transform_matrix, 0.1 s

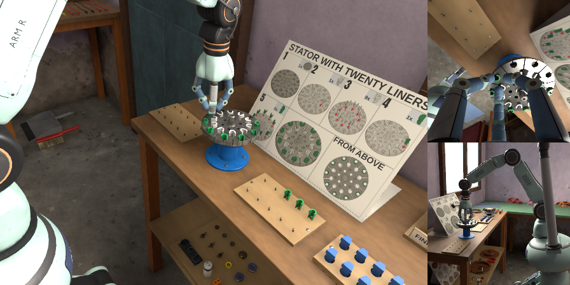R 467 67 134, 1 0 -100, 40 -91 0, 18, tips 0 -17 146, 15 8 146, -15 9 146. Base. Camera 16 -510 568, 50 62 -60, 81 -59 7
matrix: 0.915 0.404 0.007 0.467 0.404 -0.915 0.000 0.067 0.007 0.003 -1.000 0.134; gripper: 0.018; thumb: 0.000 -0.017 0.146; index: 0.015 0.008 0.146; middle: -0.015 0.009 0.146
base: 0.000 0.000 0.000

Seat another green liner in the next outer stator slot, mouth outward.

matrix: 0.900 0.436 0.007 0.469 0.436 -0.900 0.000 0.047 0.007 0.003 -1.000 0.153; index: 0.015 0.009 0.146
